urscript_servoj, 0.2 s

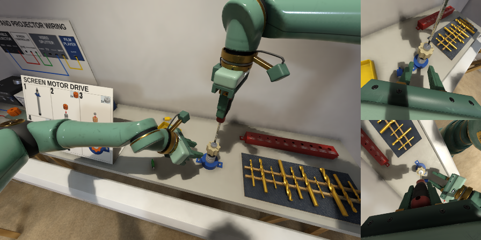R joints 122 22 -101 94 -100 107 -26, 457 -71 280, -2 0 -100, -88 48 2, 32. L joints 74 37 -85 125 -151 61 18, 428 -8 121, 36 -63 -69, -87 -50 0, 37. Torso joints 344. Base. Camera 146 10 525, 72 9 -69, 12 -99 0
servoj([2.1304, 0.3816, -1.7578, 1.6408, -1.7390, 1.8683, -0.4583]) # right
rq_move(180) # right
servoj([1.2865, 0.6532, -1.4916, 2.1812, -2.6274, 1.0583, 0.3149]) # left
rq_move(170) # left
set_torso([0.344])
set_base([0.000, 0.000, 0.0000])

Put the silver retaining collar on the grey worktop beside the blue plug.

servoj([2.1172, 0.3869, -1.7359, 1.6500, -1.7669, 1.8841, 0.0269]) # right
rq_move(255) # right
set_base([0.000, 0.000, 0.0002])
